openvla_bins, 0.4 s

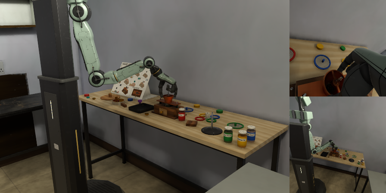R 157 -10 1770, 3 94 35, 100 -3 -3, 45, tips 20 12 149, 20 98 150, 8 54 76, -14 52 67. Base. Camera 1391, -3 -97 -25

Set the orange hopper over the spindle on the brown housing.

128 128 128 128 128 128 121 127 100 131 126 155 131 128 128 131 128 127 130 128 128 128
